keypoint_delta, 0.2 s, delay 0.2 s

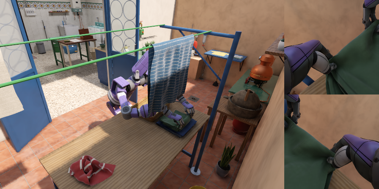R 351 910 1071, 38 90 -20, 81 -43 -40, 1, tips 19 43 122, 22 61 127, 4 58 125, -13 54 122. L 471 911 1216, 26 90 -34, -55 43 72, 2, tips 19 -41 123, 21 -60 126, 5 -57 125, -13 -51 122. Base. Camera 995, 2 50 87, 100 -4 0

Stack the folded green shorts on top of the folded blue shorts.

R517512487493503504486509507t502532481i497472487m501489494r500498499 L516513485494503507490508513t502467480i499528487m499511494r500501500 B500500500
